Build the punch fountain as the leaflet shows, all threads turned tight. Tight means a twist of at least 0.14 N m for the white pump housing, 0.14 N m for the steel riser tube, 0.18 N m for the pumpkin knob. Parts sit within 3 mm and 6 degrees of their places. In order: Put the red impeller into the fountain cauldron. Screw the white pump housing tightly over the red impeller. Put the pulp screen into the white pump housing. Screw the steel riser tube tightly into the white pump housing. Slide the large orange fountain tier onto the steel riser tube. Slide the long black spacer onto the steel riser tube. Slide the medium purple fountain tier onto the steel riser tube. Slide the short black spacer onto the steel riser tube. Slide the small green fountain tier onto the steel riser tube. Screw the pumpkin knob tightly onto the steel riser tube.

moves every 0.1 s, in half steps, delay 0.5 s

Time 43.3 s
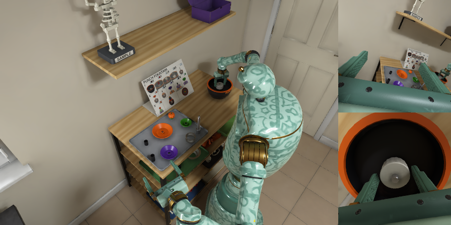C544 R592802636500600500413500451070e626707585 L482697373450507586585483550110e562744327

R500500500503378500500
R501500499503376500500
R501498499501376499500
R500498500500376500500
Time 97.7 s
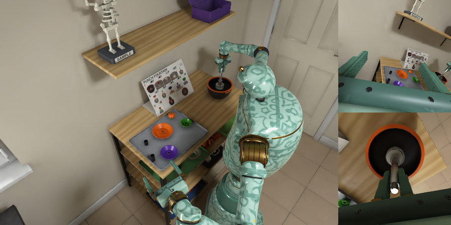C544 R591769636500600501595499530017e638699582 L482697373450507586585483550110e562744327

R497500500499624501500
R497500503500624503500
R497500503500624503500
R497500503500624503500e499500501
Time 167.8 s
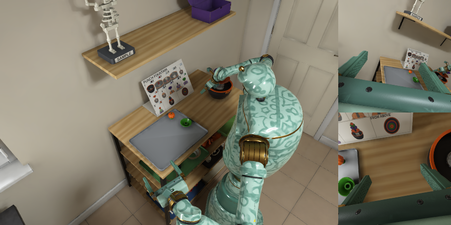C544 R554777589462586534560495580105e642708580 L482697373450507586585483550110e563744328

R439540423496462496500
R438542422496462496500
R438544422496464496500
R440548425496468496500
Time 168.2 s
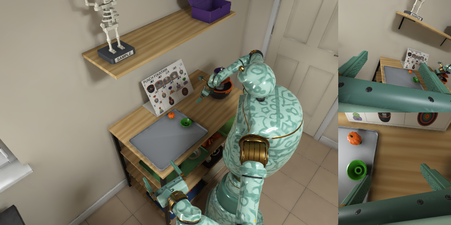C544 R542785575458589520536496593105e625706586 L482698373450507586585483550110e563744328

R448548436496478498500
R465546458497488500500
R483536478
R496518493
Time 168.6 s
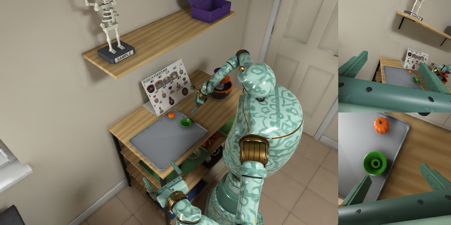C544 R528794558458590506509497600105e602707586 L482697373450507586585483550110e563743328

R500504500
hold
hold
hold
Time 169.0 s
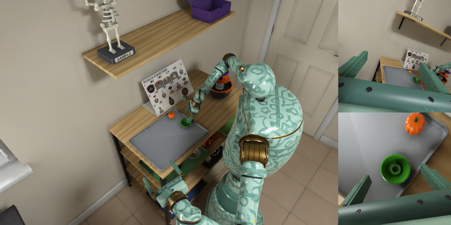C544 R519804547459591498495500600105e588712583 L482698373450507586585483550110e563744328

R497512503
R494526503
R491538502
R494540503
R496534501
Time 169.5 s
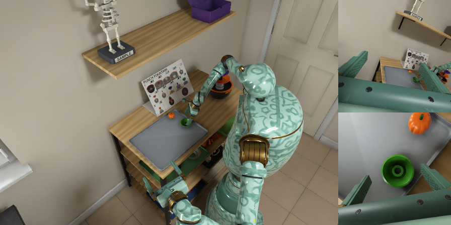C544 R519806546459591498495500600105e588712583 L482698373450507586585483550110e563744328

R499526501
R500514500
hold
hold
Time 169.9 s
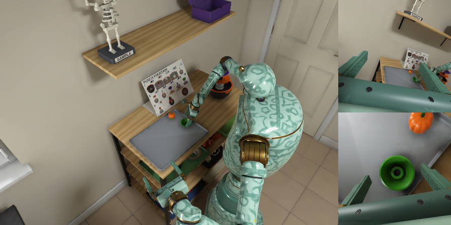C544 R517812547459591498495500600105e584716581 L482698373450507586585483550110e563744328

R501498501500500500495
hold
R500500500500500500495
hold
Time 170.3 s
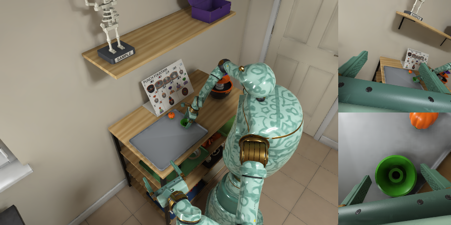C544 R517817547459591498495500600105e583718580 L482698373450507586585483550110e563744328

R501500499500500500495
hold
R500498500500500500495
hold
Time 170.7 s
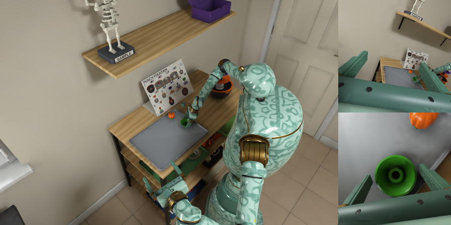C544 R517816547459591498495500600095e583718580 L482697373450507586585483550110e563744328

R500498500500500500495
hold
hold
hold
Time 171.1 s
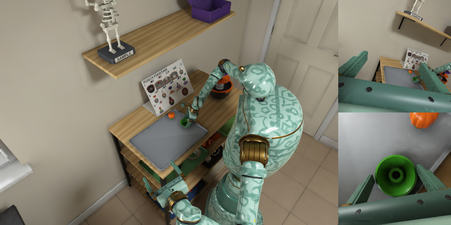C544 R517817547459591498495500600087e583718580 L482698373450507586585483550110e563744328

R500482500
R503464503
R513440515500506500500
R528428531500512500500
R544428555500520500500
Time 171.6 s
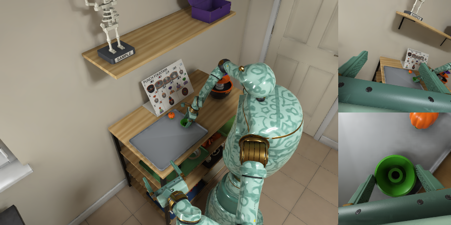C544 R517816547459591498495500600086e583718580 L482697373450507586585483550110e563744328

R556434571500528500500
R562438578500534500500
R564440580500536500500
R564442580501538499500
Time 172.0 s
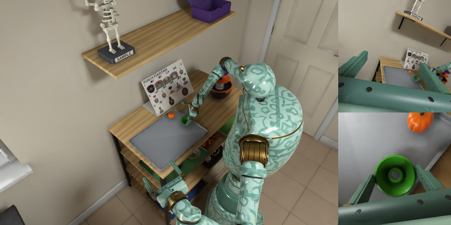C544 R518807549459591499498500600086e590712583 L482698373450507586585483550110e563744328

R561442577501538499500
R561444577500540500500
R560444575500540500500
R558446574499540499500
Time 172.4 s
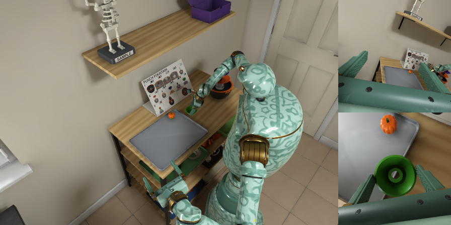C544 R530793563459591508518500598086e612706587 L482697373450507586585483550110e563744328

R558446574500540497500
R558446574501540499500
R560446573501540499500
R560446573500540500500e545504478
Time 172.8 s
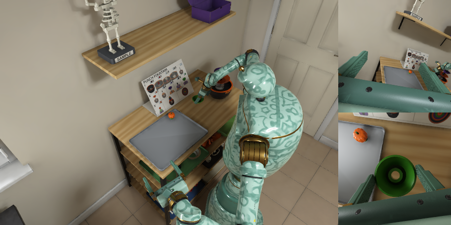C544 R543781579463591519545500589086e632705584 L482698373450507586585483550110e563744328

R561446574500540500500e538510479
R562444576501540499500
R564442577501540499500
R564440577501538499500
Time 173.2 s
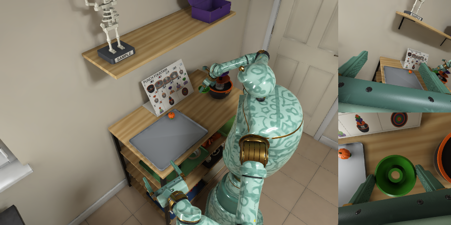C544 R555770594470591528568500573086e644705579 L482698373450507586585483550110e563744328

R565440579500538500500e513498494
R565440579500536500500e509500498
R565446579501532499500e504498499
R561468574501526499500
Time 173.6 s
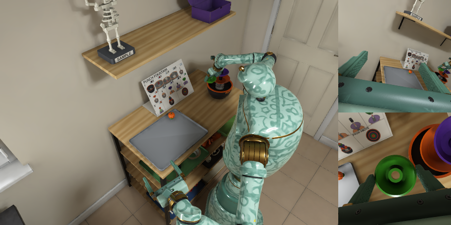C544 R568758609479591535586500551086e652706575 L482697373450507586585483550110e563743328

R555494564501520499500
R535518542
R515532519
R503524506
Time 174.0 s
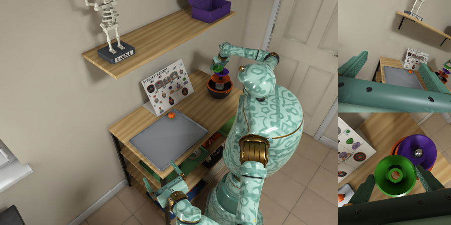C544 R582746626489591539596501527086e654706574 L482697373450507586585483550110e563743328

R500508500
hold
hold
R500500500
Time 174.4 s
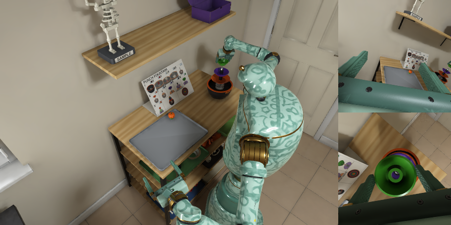C544 R591746637494591540599500515086e654706574 L482697373450507586585483550110e563743328

R500504500
R501508499
R501510499
R501510499
R500510500
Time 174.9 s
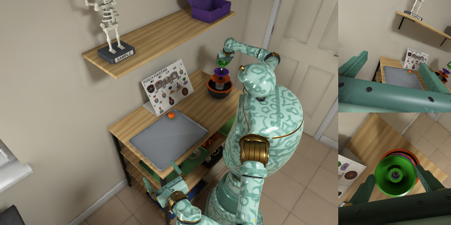C544 R591748637494591541599500516086e655706574 L482697373450507586585483550110e563743328

R500510500
R500510500
R501510499e501506499
R500510500e497508500
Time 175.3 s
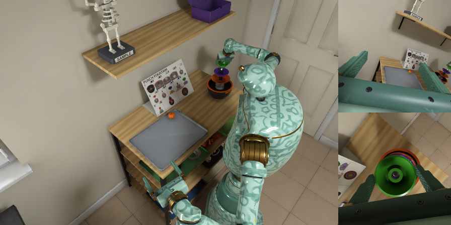C544 R592750637494591541599500516086e655706573 L482697373450507586585483550110e563743328

R500510500
R500510500
R501512499
R499510499
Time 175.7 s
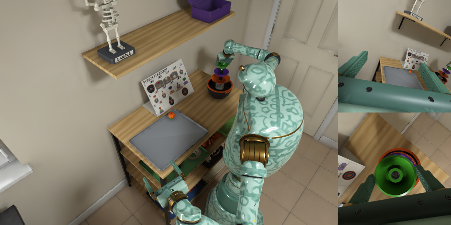C544 R592753637494591541599500516086e655706573 L482697373450507586585483550110e563743328

R500510500
R500510500
R501510499
R501510499
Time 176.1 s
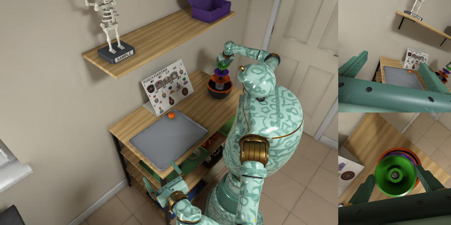C544 R592755637494591541599500516086e655707573 L482697373450507586585483550110e563743328

R501510499
R501498499
hold
hold
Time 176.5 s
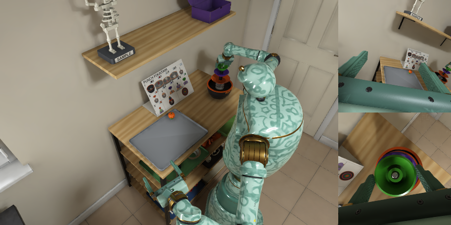C544 R591757637494591541599500516086e655707573 L482697373450507586585483550110e563743328

hold
hold
hold
R501498499500500500519
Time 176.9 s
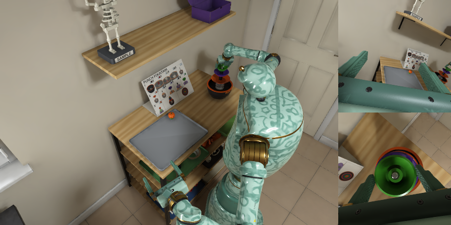C544 R591758637494591541599500516086e655707573 L482698373450507586585483550110e563743328

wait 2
R500500500
R500494500
R500478500
R497456497
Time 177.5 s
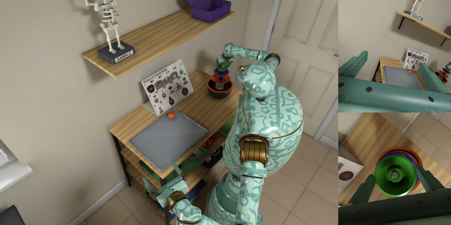C544 R592758637494591541599500516104e655707573 L482697373450507586585483550110e563743328

R493438490499496499500
R480448472495490497500
R459486443493484495500e491500508
R442522420493482495500
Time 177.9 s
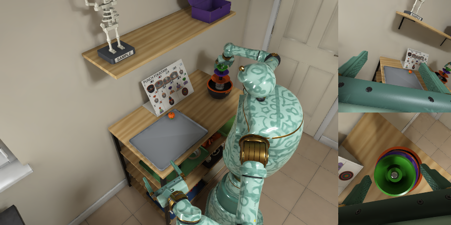C544 R592757637494591541599500516105e655707573 L482697373450507586585483550110e563743328

R434538414492480494500
R432544416490478492495
R431546420490476492500
R428546425489474494500
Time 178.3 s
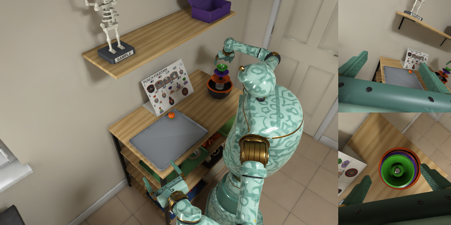C544 R589746633493592538598499520105e654705574 L482697373450507586585483550110e563743328

R423544429490474495495
R417544432489474494500
R414544437489474494495
R413544441489474494500
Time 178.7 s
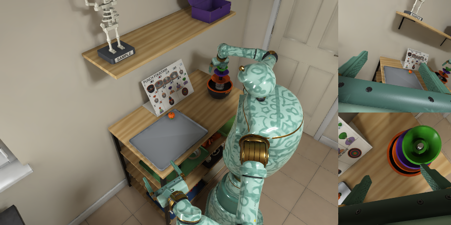C544 R575755615492594532594496535100e648703578 L482697373450507586585483550110e563743328

R411542446490474492495
R411542448492474494500
R409542450490472495495e395506506
R411542451490474495500e395508497
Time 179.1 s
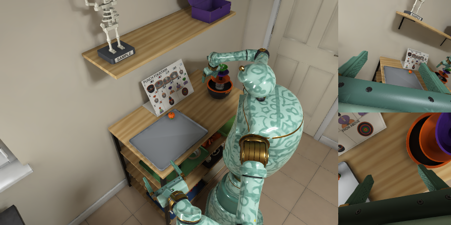C544 R558764600492597524585494552090e632703584 L482697373450507586585483550110e563743328

R409540453490474495495e394510490
R411544451490476495500
R409542453492476494495
R408542451492478494500
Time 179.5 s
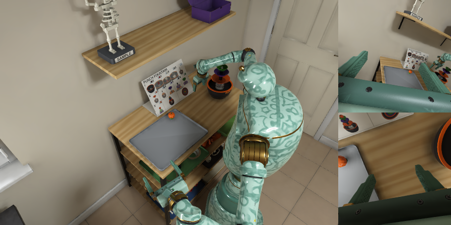C544 R539774589493599516573494568080e611704587 L482697373450507586585483550110e563743328

R406542452492478497500
R410544454493480498500
R419546460496484498500
R434546468496488498500
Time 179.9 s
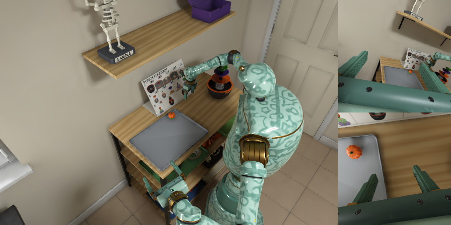C544 R520783579496600508559496581070e588708583 L482698373450507586585483550110e563743328

R459544481499494501497
R479532492
R494516500501502501500
hold
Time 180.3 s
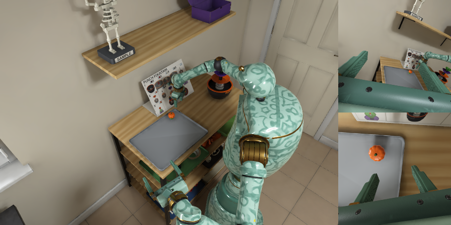C544 R501792569500600501546499589070e567715572 L482698373450507586585483551110e563743328

R501500501
hold
hold
hold
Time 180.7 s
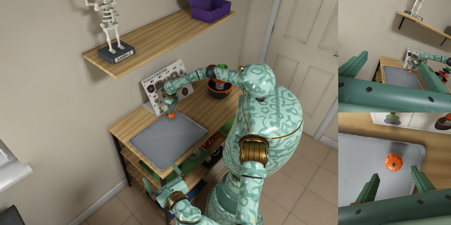C544 R493800564500600500542500591067e561720566 L482698373450507586585483550110e563743328

R500512500
R499528499
R497540497
R497542500
R499544499e487520479
R500542500
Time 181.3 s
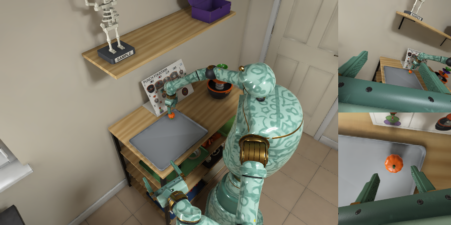C544 R493801565500600500543500590067e561720565 L482697373450507586585483550110e563743328

R500536500
R501528501
R500516500
hold
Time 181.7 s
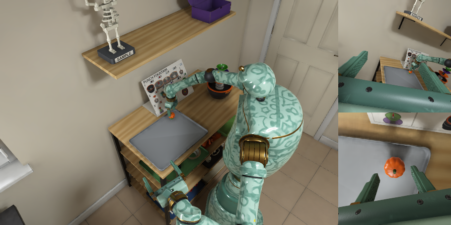C544 R492809564500600500543500590067e558725561 L482698373450507586585483550110e563743328

hold
R500498500500500500460
R501498501500500500460
R501500499500500500460
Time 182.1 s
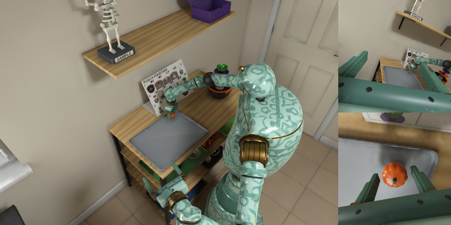C544 R492816564500600500543500590067e557729558 L482698373450507586585483550110e563743328

R501500499500500500490
R500500500500500500490
R500500500500500500490
hold
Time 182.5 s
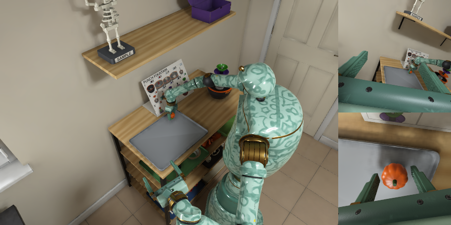C544 R492816564500600500543500590051e557729558 L482698373450507586585483550110e563743328

hold
hold
hold
R500484500500494500500
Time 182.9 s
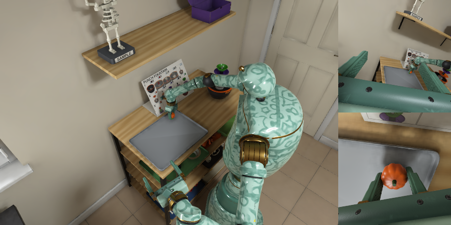C544 R492816564500600500543500590048e557729558 L482698373450507586585483550110e563743328

R504466502500490500500
R515442511500492500500
R533428522500494500500
R553428535500498500500
R571438546499504499500e572452565
R581446551499506499500e580456560
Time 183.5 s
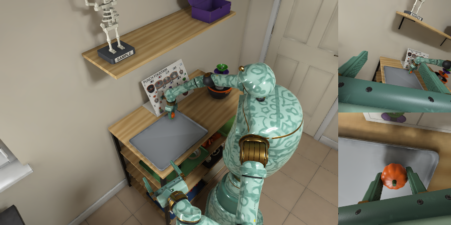C544 R492813564500600501540499592048e558727560 L482698373450507586585483550110e563744328

R583446554499506499500e585462553
R586446554499508499500e587466546
R582446553499508499500
R582446553499508499500
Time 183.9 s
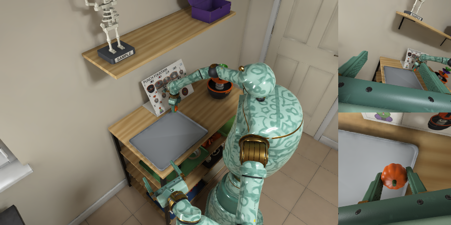C544 R502800571499600501538499592048e570718573 L482697373450507586585483550110e563743328

R581446554499510499500
R582444555500510500500
R583446554500510500500
R583444554500510497500
